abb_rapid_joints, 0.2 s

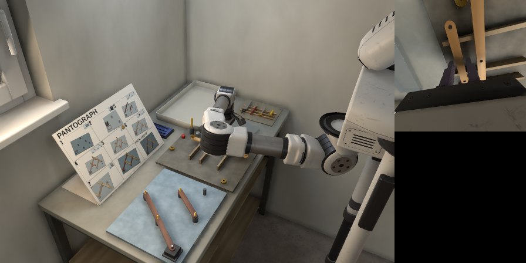R joints -31 97 97 108 85 81 -76, 683 -180 47, 0 0 -100, 0 100 0, 27. Torso joints 601. Camera 227 890 928, 39 -71 -59, -87 -48 1
MoveAbsJ [-31.5,97.3,96.9,108.4,85.2,81.4,-76.4], vmax, fine, tool0;
g_MoveTo 27.0;
Set_torso [601.3];

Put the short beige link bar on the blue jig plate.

g_MoveTo 8.1;
